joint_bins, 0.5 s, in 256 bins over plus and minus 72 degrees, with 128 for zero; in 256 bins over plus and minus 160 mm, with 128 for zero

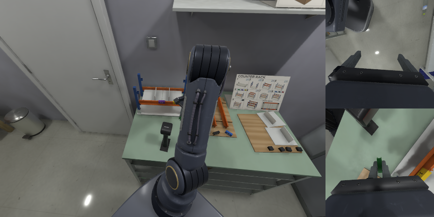R joints 21 18 -39 106 11 53 37, 281 -482 126, 4 20 -98, 98 -20 0, 12. L joints 43 -29 -22 123 -21 67 -39, 90 441 253, 0 0 -100, -34 94 0, 110. Torso joints 414. Base. Head -45 48. Camera 26 -56 743, 47 -47 -75, -71 -71 0

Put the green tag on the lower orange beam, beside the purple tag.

103 134 128 115 129 133 183 0 128 128 128 128 128 128 128 255 128 128 128 128 128 128
